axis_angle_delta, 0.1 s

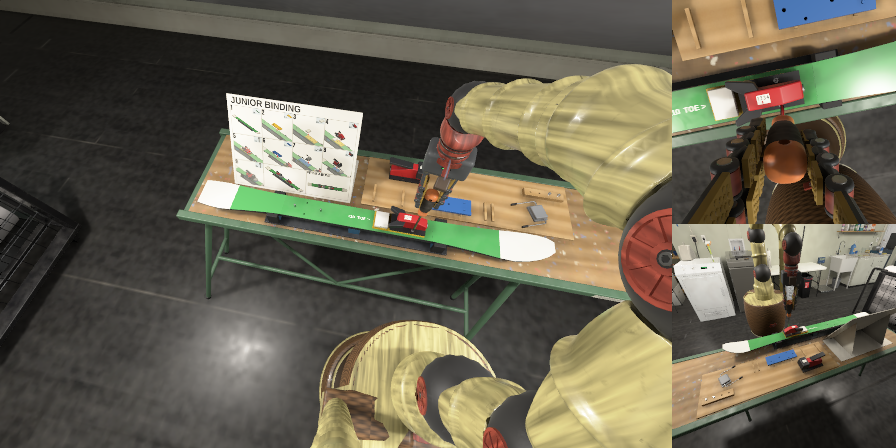R 458 23 251, -1 -2 -100, -21 -98 2, 31. Base. Camera 39 201 870, 46 6 -89, 14 -99 0

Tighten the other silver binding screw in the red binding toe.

position: 0.0 0.1 0.1; rotation: 0.00 0.00 1.00 29.2; gripper: 2.2
base: 0.0 0.0 0.0
